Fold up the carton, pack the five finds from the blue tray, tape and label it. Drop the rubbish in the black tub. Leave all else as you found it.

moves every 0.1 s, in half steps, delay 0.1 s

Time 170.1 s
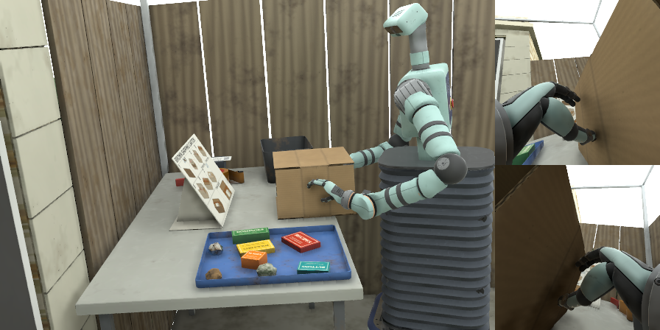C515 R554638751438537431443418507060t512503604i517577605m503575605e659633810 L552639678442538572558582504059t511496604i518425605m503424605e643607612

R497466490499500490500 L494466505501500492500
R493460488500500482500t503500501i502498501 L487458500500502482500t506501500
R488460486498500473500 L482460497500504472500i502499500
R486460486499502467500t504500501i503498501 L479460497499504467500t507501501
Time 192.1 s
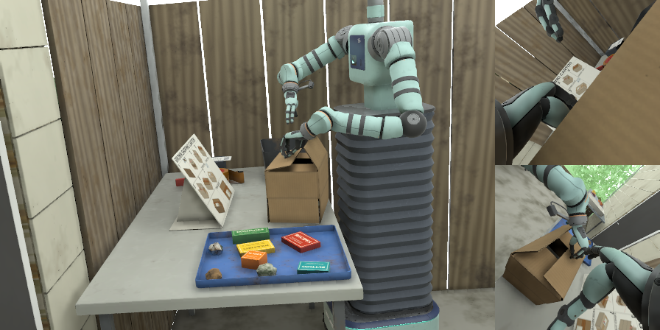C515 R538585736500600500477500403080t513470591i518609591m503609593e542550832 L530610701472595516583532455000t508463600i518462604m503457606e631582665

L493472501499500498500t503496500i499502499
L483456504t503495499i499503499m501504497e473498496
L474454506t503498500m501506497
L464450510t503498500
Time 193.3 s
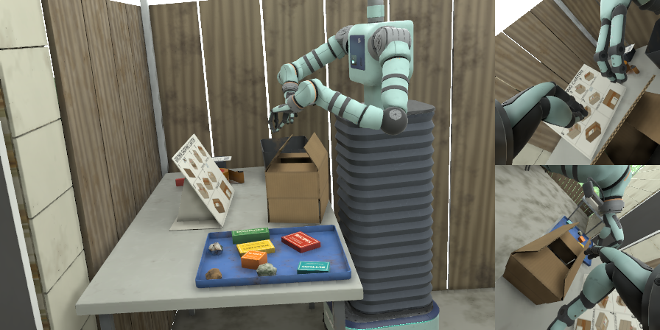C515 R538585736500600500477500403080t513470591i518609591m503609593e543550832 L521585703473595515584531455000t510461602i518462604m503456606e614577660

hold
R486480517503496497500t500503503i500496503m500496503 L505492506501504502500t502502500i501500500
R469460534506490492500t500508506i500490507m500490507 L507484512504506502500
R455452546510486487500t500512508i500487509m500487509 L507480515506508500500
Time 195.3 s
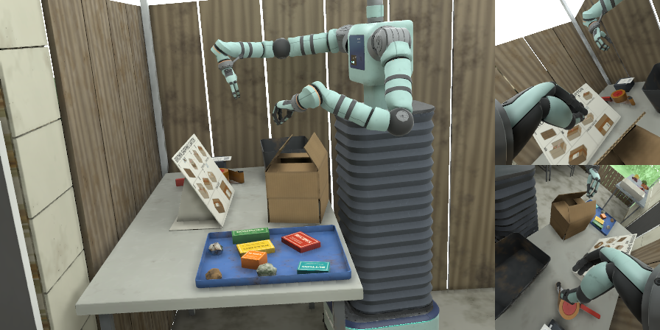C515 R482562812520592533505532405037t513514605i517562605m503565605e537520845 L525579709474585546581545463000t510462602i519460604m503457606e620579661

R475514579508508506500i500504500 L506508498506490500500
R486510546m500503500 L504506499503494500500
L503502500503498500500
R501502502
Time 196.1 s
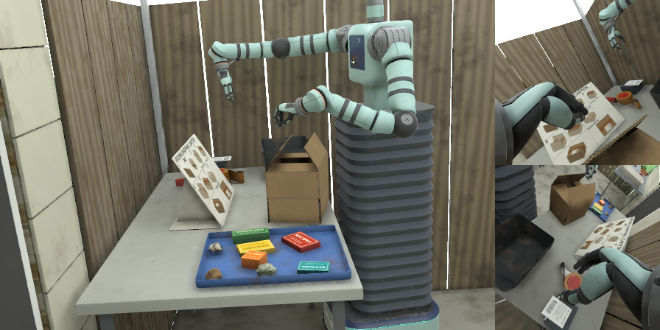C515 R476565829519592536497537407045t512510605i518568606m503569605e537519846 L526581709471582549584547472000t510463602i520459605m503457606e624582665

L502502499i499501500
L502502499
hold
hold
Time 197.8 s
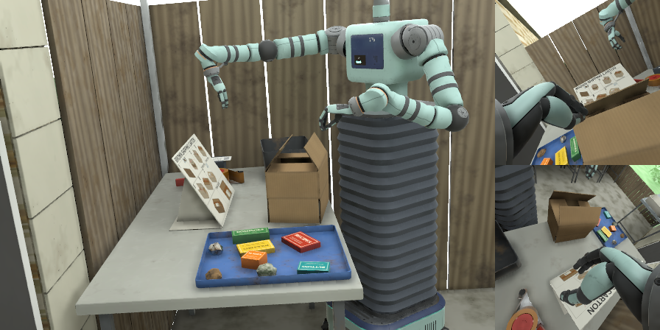C515 R470565766503591540535537414045t512510605i518568606m503569605e520519808 L564581676454582533588547508000t510463602i519459605m503457606e668582674

B493501558
B494501548
B495500537
B497500524
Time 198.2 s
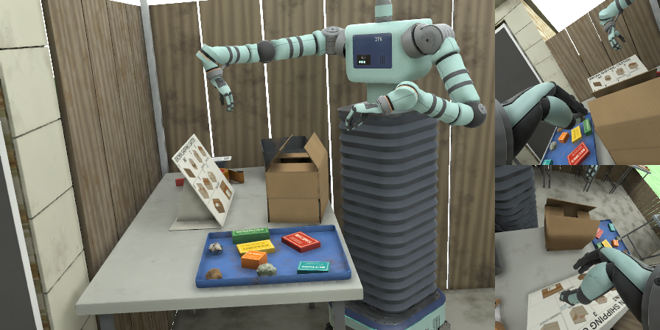C515 R475565741496591540549537421045t512510605i518568606m503569605e517519789 L582581667449582524586547522000t510463602i519459605m503457606e687582683

B499500511
B500499508
B500498516
B500495529
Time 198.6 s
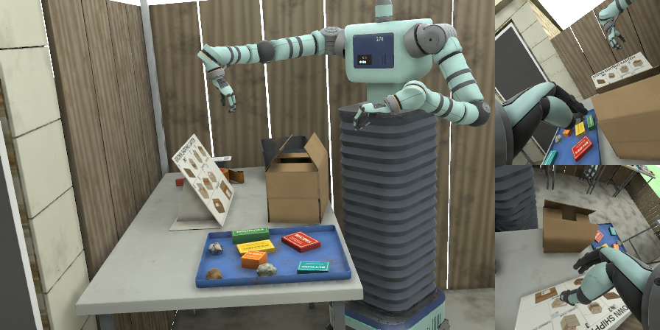C515 R477566734494591540552537423045t512510605i518568606m503569605e516519784 L587581666448582522585547526000t510463602i519459605m503457606e692582687

B500493542
Li499501499 B500491553
B500490561
B500489568
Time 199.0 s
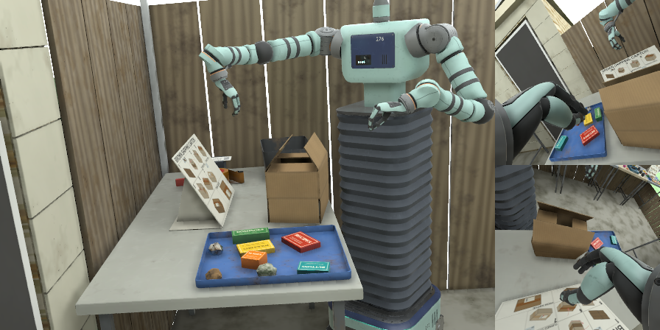C515 R481565715489592539563537431045t512510605i518568606m503569605e513520771 L600581663445582515580547538000t510463602i518460605m503457606e700582697

Li500501500 B500488572
B499488572
B499488570
B500489566
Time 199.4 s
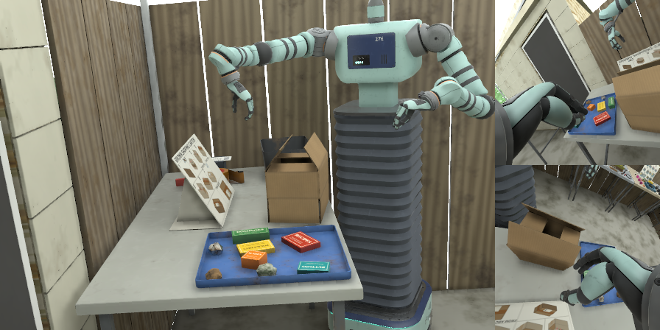C515 R495566683480591535578537449045t512510605i518568606m503569605e512519744 L623581662443582501568547556000t510463602i519459605m503457606e712582722

B500490559
R500500500 B500492549
B500494538
B500496525
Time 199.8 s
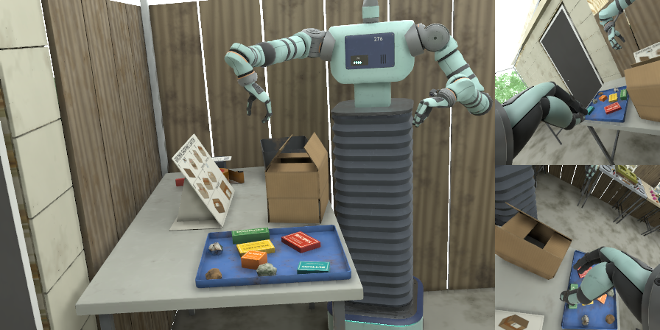C515 R506565667475592532584537460045t512510605i518568606m503569605e515519731 L635581664444582493560547565000t510463602i519459605m503457606e715582735

B500498512
hold
hold
hold
R501506502 L501506502e516496494
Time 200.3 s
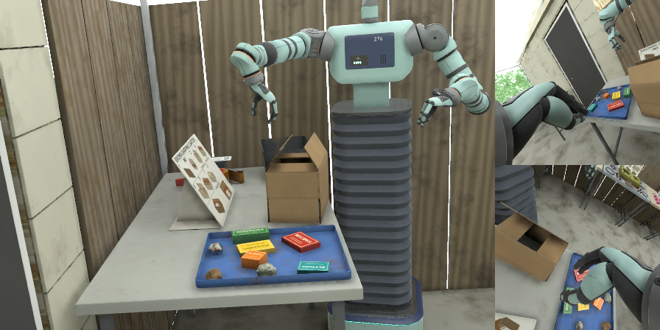C515 R509565663474591531585537463045t512510605i518568606m503569605e516519726 L639581665444582491557547567000t510463602i519459605m503457606e716582740

R500518503e502526499 L500518503e534492487
R501532502e502544499 L501532502e541498481
R501542502e499552498 L501542502e539506481
R500552503e499558498 L501552502e534512485
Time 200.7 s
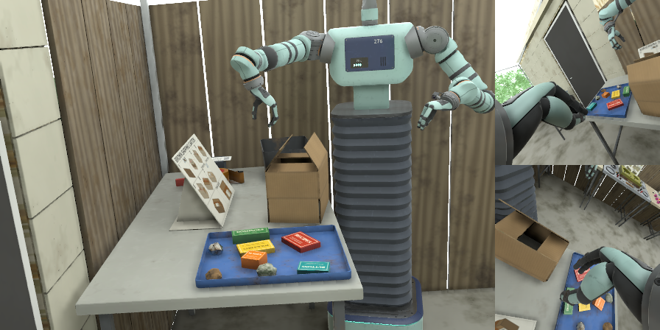C515 R509569663474592531585537463045t512510605i518568606m503569605e516525726 L638585665444583491558546567000t510463602i519459605m503457606e722581738

R498546501e499552498 L500544500e527514485
R500540503500500500500e496546498 L501538502e520518486
R500538503e494544500 L500538503e518520487
R501538502e494544500 L500538503e515522487
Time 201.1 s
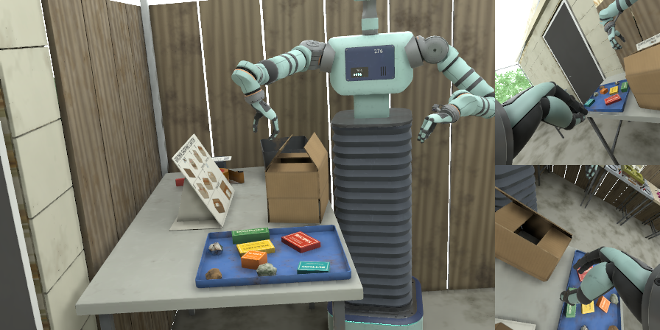C515 R509580663474591531585537463045t512510605i518568606m503569605e515537726 L639596665444583491558546567000t510463602i519459605m503457606e728584735

R501536502e493544501 L501538502e515522487
R500536503e490546501 L501536502e515522487
R500538503e490546501 L500536503e514522486
R500538503e490546501 L500538503e514520486
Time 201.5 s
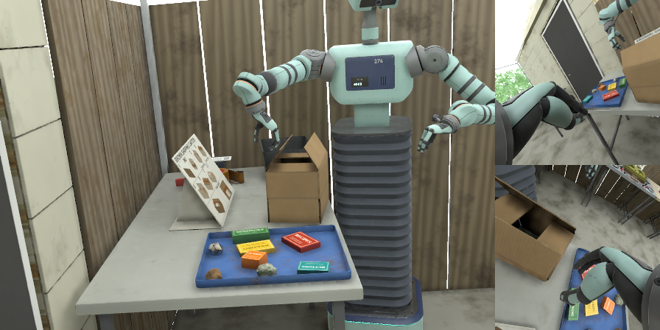C515 R509589663474591531585537463045t512510605i518568606m503569605e513547726 L639605665444582491557546567000t510463602i519459605m503457606e731589732

R500536503e490544501 L500538503e514518486
R501532502e487540500 L501534502e516514484
R501524502e486536502 L501524502i499502499e517512480
R501510504 Le514498483
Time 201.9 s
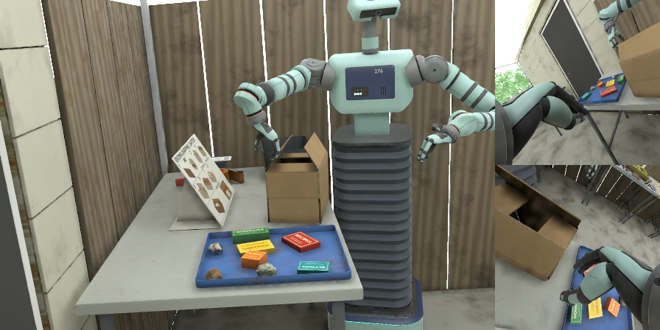C515 R509597663474591531585537463045t512510605i518568606m503569605e511557726 L639613665444583491558546567000t510463602i519459605m503457606e734593729

L500500503
Li500501500m500502498
R501502504
hold
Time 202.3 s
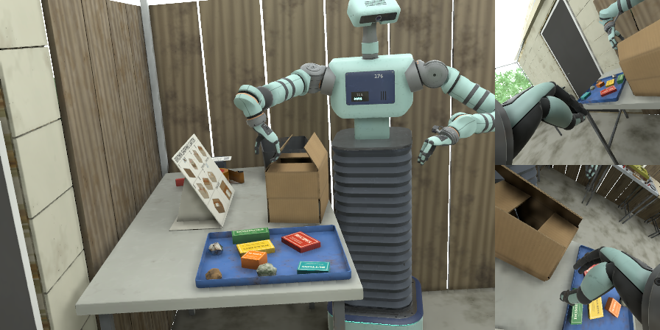C515 R509598663474591531585537463045t512510605i518568606m503569605e509559727 L638614665444582491557547567000t510464602i518459605m503457606e736593727

R498504501
R483506514490496506500
R463508536476492512500
R445510562465490514500
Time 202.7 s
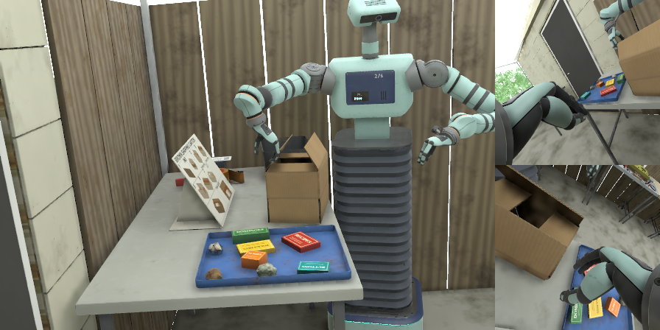C515 R507599664471592528585538463045t512510605i518568606m503569605e507560729 L639614665444582491557546567000t510464602i518460605m503457606e736593727

R436510582458488515500
R436508601455486514500
R440508613455486514500e453524680
R448506619458486512500e475516682
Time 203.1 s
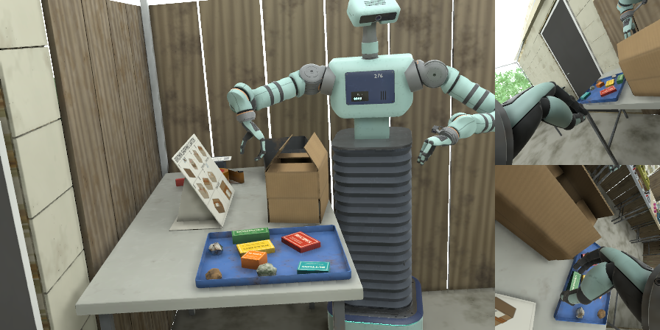C515 R494600680459591496584536459045t512510605i518568606m503569605e491567759 L638614665444582491558547567000t510464602i518460605m503457606e736593727

R455504621461488509500e498514679
R458504621464490507500e522528667
R461502621470494504500e545552647
R462504623474498501500
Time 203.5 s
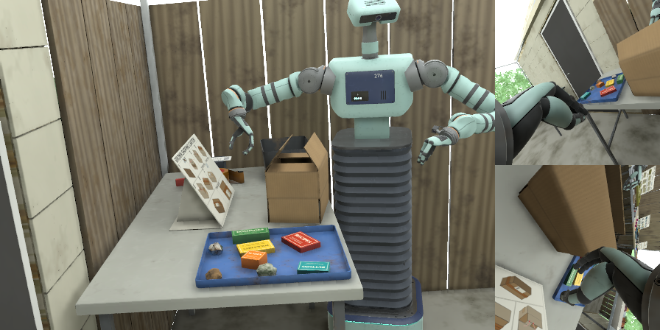C515 R484600705454581464586529457045t512510605i518568606m503569605e491572798 L638614665444582491557547567000t510464602i518460605m503457606e736593727

R462508626477500498500
R463510625480504498500
R465512623483508496500
R464516622486512493500
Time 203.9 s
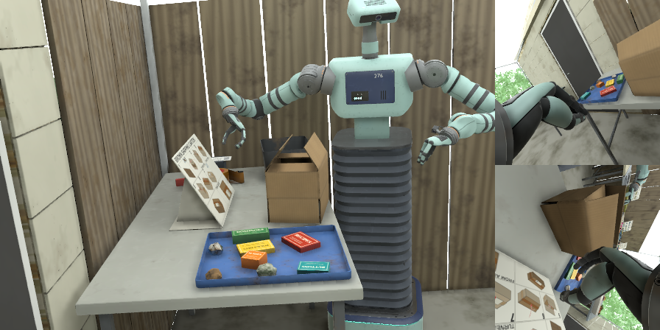C515 R476601732455573448586520453045t512510605i518568606m503569605e506584824 L638614665444582491558547567000t510464602i518460605m503457606e736593727

R462518620489514491500
R458522618493518488500e557512546
R456528615494522487500
R452536611496526485500
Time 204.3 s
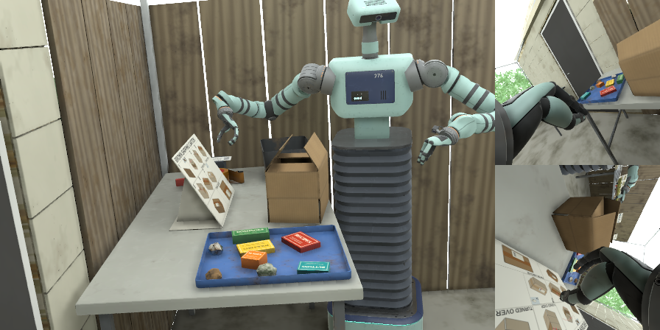C515 R468604758454571446582510443045t512510605i518568606m503569605e520588837 L638614665444582491557547567000t510464602i518460605m503457606e736593727

R448542606499530483500
R442548598501536483500
R434556589504540483500
R426564577507542484500
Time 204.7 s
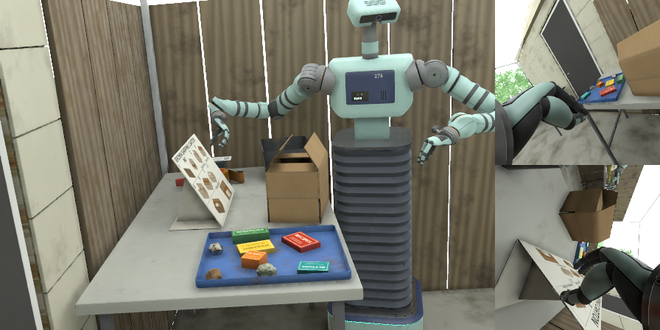C515 R457612781452575455568499427046t512510605i518568606m503569605e526588842 L639614665444582491557547567000t510464602i518460605m503457606e736593727

R422572565509546482500
R419578550508546485500
R417580538509544489500
R424576525509540492500
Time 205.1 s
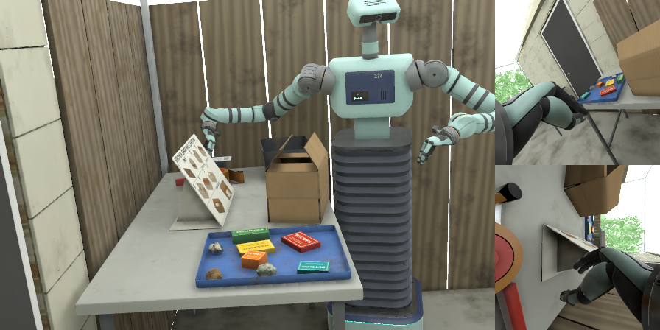C515 R439627796450583474541496409046t512510605i518568606m503569605e520590836 L638614665444582491557547567000t510464602i518460605m503457606e736593727

R433566514508534494500
R460544508507522496500
hold
hold
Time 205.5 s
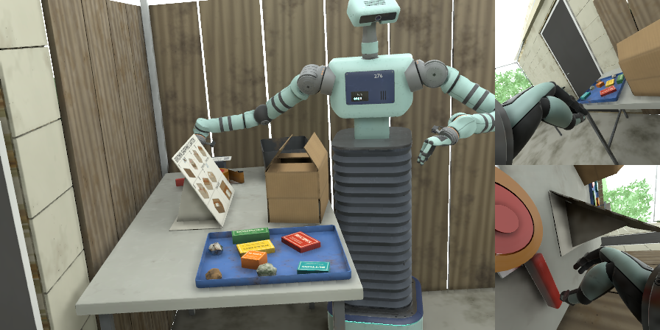C515 R425640800451586490519499402046t512510605i518568606m503569605e511591825 L638614665444582491558546567000t510464602i518460605m503457606e736593727

R503502500500502500500
R500506500
R488532507500508500500
R476562515500514500500
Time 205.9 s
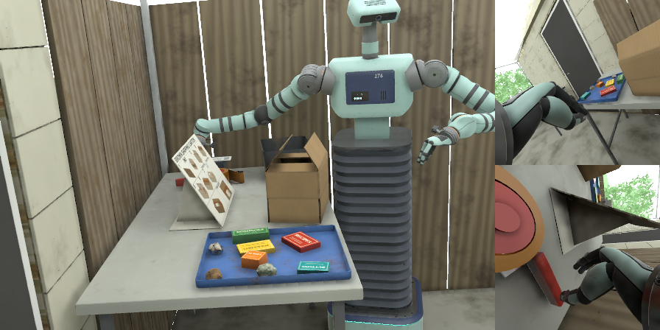C515 R425641801450586491518500402046t512510605i518568606m503569605e511591825 L639614665444582491557547567000t510464602i518460605m503457606e736593727

R478568511502512499500
R487558503
R496536501
R500512500500500500500
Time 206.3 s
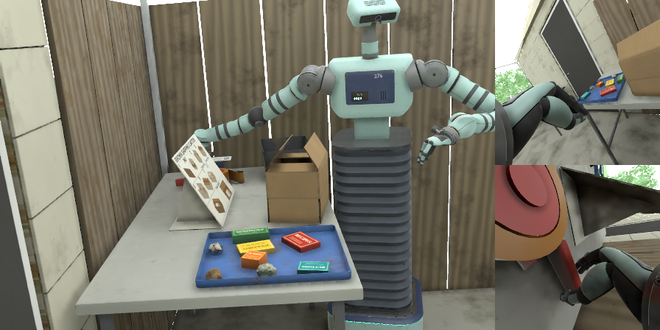C515 R421654803450587494511500401046t512510605i518568606m503569605e503590814 L638614665444582491558547567000t510464602i518460605m503457606e736593727

hold
hold
hold
hold
R502502499
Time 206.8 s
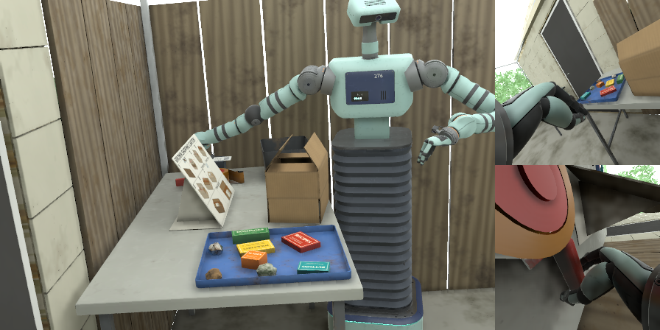C515 R421655803450587494511500401046t512510605i518568606m503569605e501588811 L638614665444582491558547567000t510464602i518460605m503457606e736593727

R502502496
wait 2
Rt500502500i500499500m500499500
Rt500506500i500495500m500495500
hold
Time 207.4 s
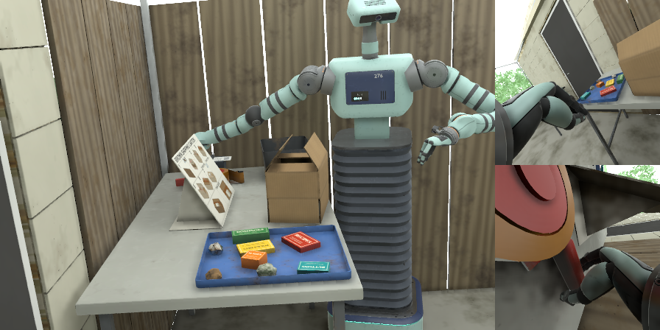C515 R421655802450587494511500401045t512510605i518568606m503569605e502589811 L638614665444582491558547567000t510464602i518460605m503457606e736593727

Rt500505500i500495500m500495500
Rt500505500i500494500m500495500
Rt500504500i500494500m500495500
Rt500504500i500494500m500495500
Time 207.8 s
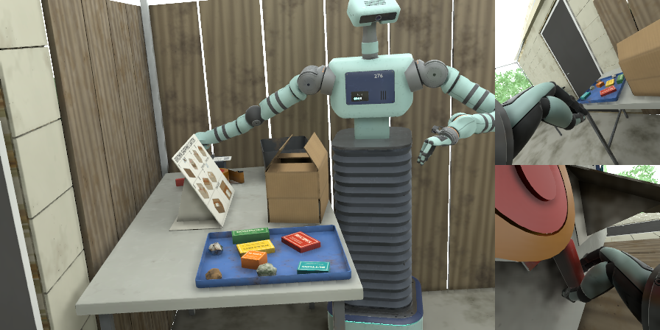C515 R421656802450587494511500401033t512516605i518562606m503563605e502589811 L638614665444582491558547567000t510464602i518460605m503457606e736593727

Rt500505500i500494500m500495500
Rt500505500i500493500m500495500
Rt500505500i500499500m500495500
Rt500505500m500495500
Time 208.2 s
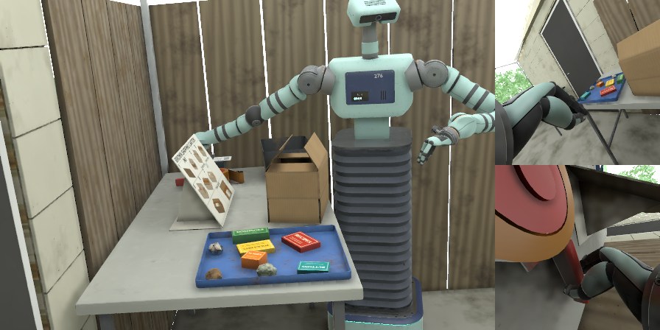C515 R421656802450587494511500401022t513522605i518555606m504557605e502589811 L638614665444582491558547567000t510464602i518460605m503457606e736593727

Rt500500499m500497500
Rt501508498i500491498m500498499
Rt502517495i499485496m500495498
Rt503525490i499481493m500492496
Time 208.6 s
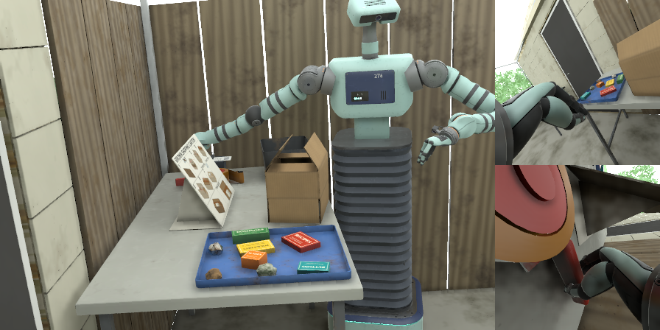C515 R421656802450587494511500401018t513523605i518554606m503555606e502589811 L638614665444582491558547567000t510464602i518460605m503457606e736593727

Ri499483494
Rt503525491i500483494m500492497
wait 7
R503500500
R503492500500500494500
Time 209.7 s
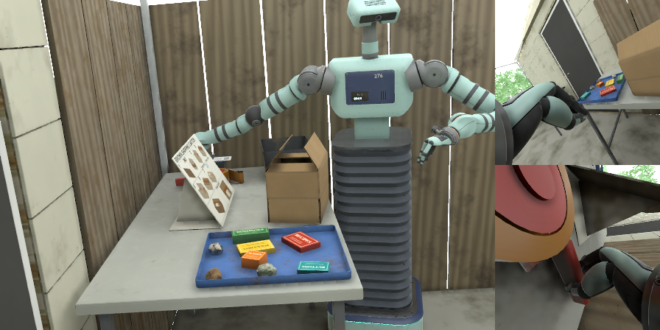C515 R421655802450587494511500401016t513524605i519553606m503554605e502589811 L638614665444582491558547567000t510464602i518460605m503457606e736593727

R506478500503500487500
R508460504503502482500
R512450508502504475500
R518440516501510470500
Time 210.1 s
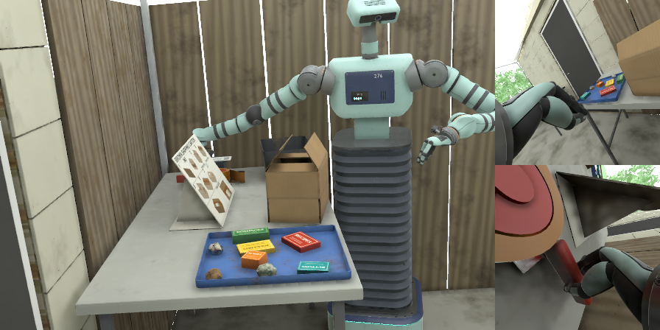C515 R422651803458591496510500400016t514523605i519552606m503553604e503588814 L638614665444582491558546567000t510464602i518460605m503457606e736593727

R523436525503516469500
R530440530501522467500
R535440533500526466500t501526490m501495499
R542442535497526466500
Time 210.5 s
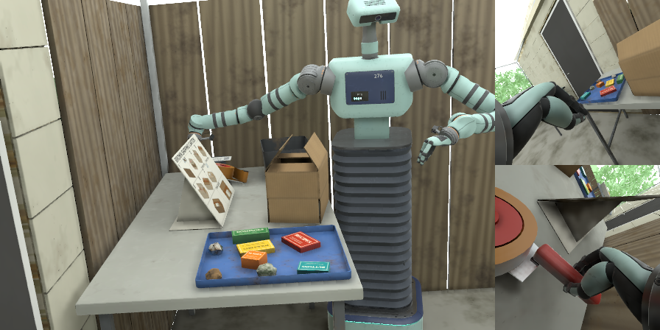C515 R428638808480598501498500400016t514523605i519552606m503552604e504583823 L638614665444582491558547567000t510464602i518460605m503457606e736593727

R547444534495528465500
R551448530493530467500
R556448526491532468500
R560450522490530466500
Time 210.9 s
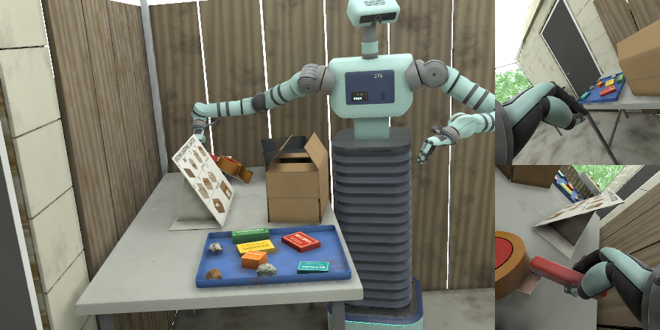C515 R438626815505600499477500403017t512523605i519551606m504554605e511578835 L638614665444582491558547567000t510464602i518460605m503457606e736593727

R561454514487530466500t505526490m500492497
R565456506485530466500e549490543
R568456498483528467500e551512533
R566460489482526466500e549518524
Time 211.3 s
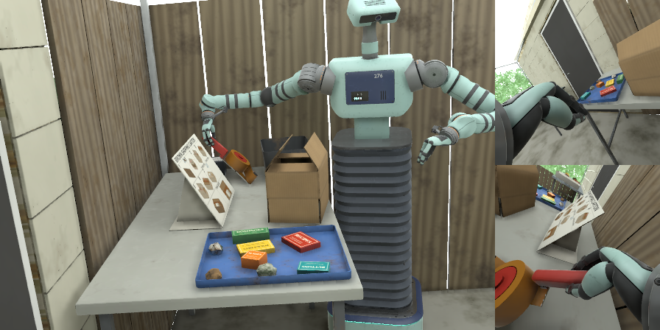C515 R455614818529594485452500412017t509523605i519551605m504555605e525575848 L638614665444582491558547567000t510464602i518460605m503457606e736593727

R564464480480522467500t508526490e545518520
R565464469491514486500e559530518
R566460458509506514500e572530521
R551446465519502529500e559508521
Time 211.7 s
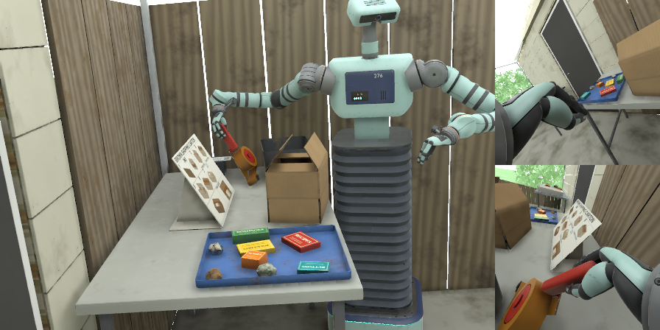C515 R468607813539588473441501419016t510524605i519551606m504555605e534579851 L638614665444582491558546567000t510464602i518460605m503457606e736593727

R524432482523500533500e530500511
R506448495516500523500e507500502
R502478499506500508500t507526490i497484493m500493498
hold
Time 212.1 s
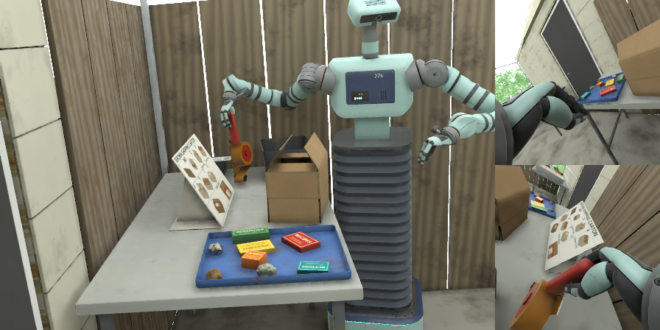C515 R474596809519597487440501420016t512523605i519551606m504554604e542581854 L639614665444582491557547567000t510464602i518460605m503457606e736593727

hold
R496482483497498500500
R489466465496496501500t502527489m500496499
R487456451494494502500
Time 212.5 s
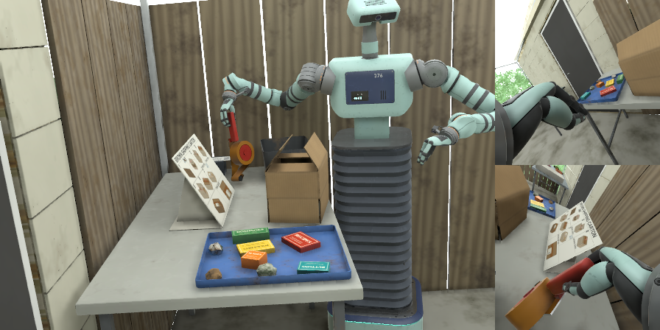C515 R473594807518597487440500420016t516523605i515552606m504551604e541580854 L638614665444582491557547567000t510464602i518460605m503457606e736593727

R490450441491492502500
R498446432493490504500
R504446426497490505500t501526489e457482486
R510452421498488507500
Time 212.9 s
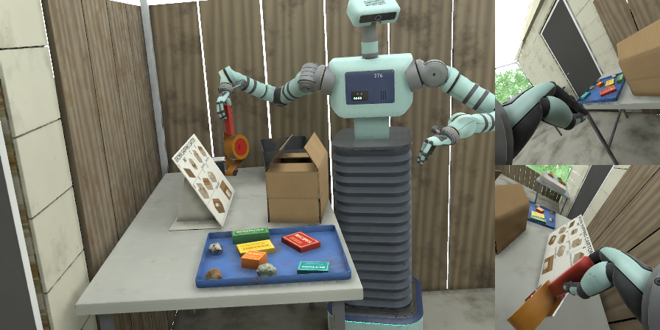C515 R471584795517597483446495416016t516524605i515553606m503552604e532574853 L638614665444582491558547567000t510464602i518460605m503457606e736593727

R514460418501488507500t500525490
R522476414505488509500
R525494411509488511500
R525516414512490511500e456492469
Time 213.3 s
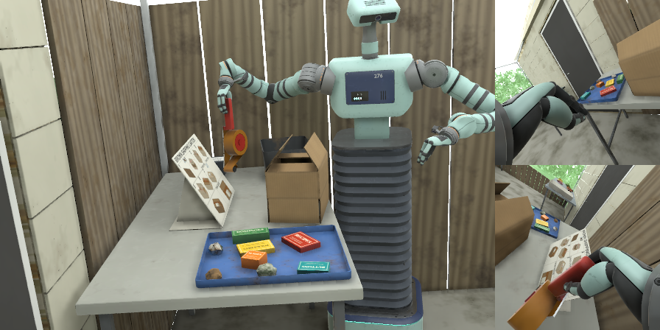C515 R474575776512598487454494412016t514524605i515553606m503553604e522570848 L638614665444582491558547567000t510464602i518460605m503457606e736593727

R524536423513492510500e460504465
R518546438514494507500t500525490e471506475
R512542456509496505500
R508526478505498503500
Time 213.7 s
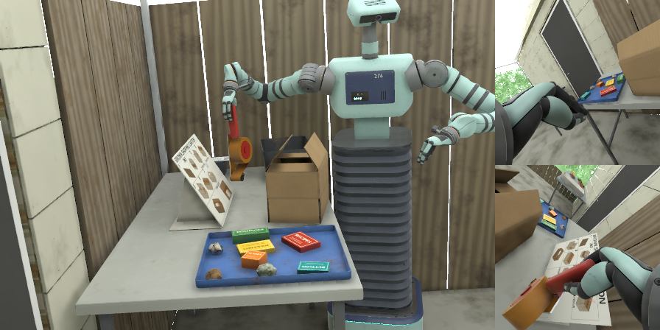C515 R478582760506600498460500408016t514524605i515553606m503553605e514569842 L638614665444582491558547567000t510464602i518460605m503457606e736593727

R503508495
hold
hold
Rt500524490i502482493
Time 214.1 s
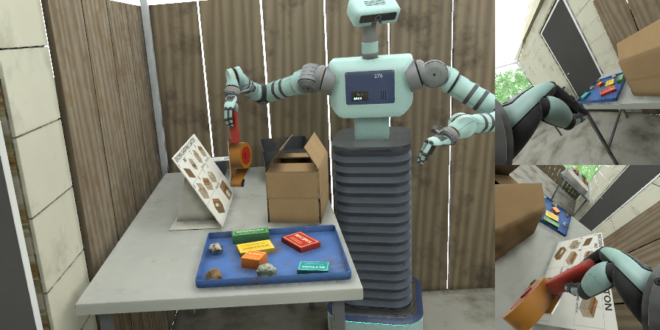C515 R479586757504600500461502408016t513524605i515553606m503553605e512569840 L638614665444582491558547567000t510464602i518460605m503457606e736593727

R500490500e501476507 L503492500e505480496
R501476502e500448513 L501478502e508460491
R503464503e500430516 L501464502e506446492
R501454502e499424514 L503454500e506440492
